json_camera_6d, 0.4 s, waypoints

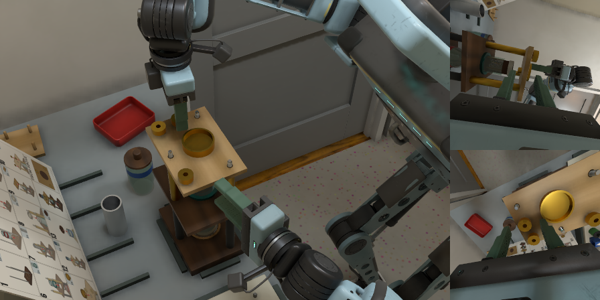R -85 -69 1065, 1 65 76, 28 72 -63, 56. L -3 74 989, -64 -58 51, 0 -66 -75, 36. Camera 1066, -1 -66 -75
{"right": {"position": [-0.085, -0.069, 1.065], "rotation": [0.959, -0.220, 0.176, 0.282, 0.725, -0.629], "gripper": 0.056}, "left": {"position": [-0.003, 0.074, 0.989], "rotation": [-0.771, 0.479, -0.419, -0.003, -0.661, -0.750], "gripper": 0.036}}

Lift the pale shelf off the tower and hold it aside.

{"right": {"position": [-0.079, -0.074, 1.047], "rotation": [0.846, 0.397, -0.355, -0.533, 0.641, -0.552], "gripper": 0.062}, "left": {"position": [-0.037, 0.041, 1.017], "rotation": [-0.770, 0.481, -0.420, -0.005, -0.662, -0.750], "gripper": 0.036}}
